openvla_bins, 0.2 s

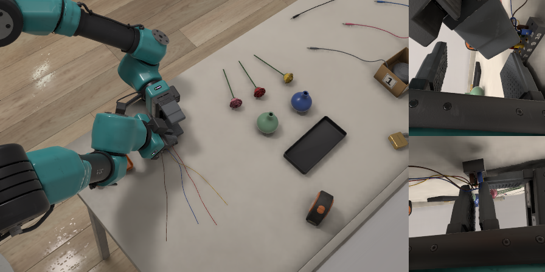R -90 7 1189, 53 8 84, -50 -77 39, 9. L -70 -26 1193, 53 79 -32, -9 43 90, 70. Camera 1860, 11 -49 -86

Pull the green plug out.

128 128 129 129 123 118 26 128 128 128 128 128 128 198
